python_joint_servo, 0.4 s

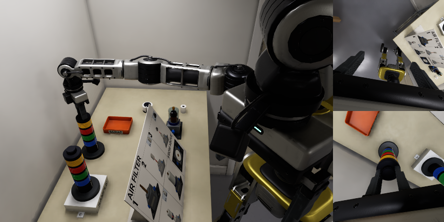R joints 85 53 -71 25 -104 93 142, 485 -603 1020, 1 0 -100, -15 99 0, 31. L joints 159 18 -130 73 -28 105 -141, 379 134 1372, 0 0 -100, 0 -100 0, 110. Torso joints 472. Base. Camera 575 255 1655, -38 -68 -62, -86 51 -3
right.servo_j([1.482, 0.924, -1.243, 0.430, -1.823, 1.627, 2.483])
right.gripper.move(0.031)
left.servo_j([2.781, 0.312, -2.263, 1.280, -0.489, 1.824, -2.453])
left.gripper.move(0.110)
torso.move(0.472)
base.move(0.000, 0.000, 0.000)

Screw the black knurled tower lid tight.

right.servo_j([1.475, 0.947, -1.241, 0.481, -1.818, 1.632, 2.529])
right.gripper.move(0.062)
left.servo_j([2.782, 0.311, -2.262, 1.277, -0.488, 1.827, -2.453])
